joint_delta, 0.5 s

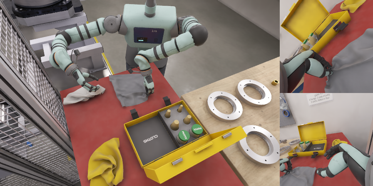R joints 46 78 -18 98 -75 64 -172, 532 -252 161, -18 80 -57, 98 22 0, 40, tips 13 13 104, 18 66 105, 4 66 105. L joints 125 29 -106 108 110 -98 167, 469 11 24, 0 0 -100, -84 -54 0, 0, tips 12 -30 105, 17 -43 105, 3 -41 106. Torso joints 196. Base. Camera 1039 -32 792, -59 0 -81, -5 100 3

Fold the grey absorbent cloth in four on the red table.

R501502502501501501501499t500500500i500500500m499500500 L529522521504542478483500t504469485i499517491m502511494 T499
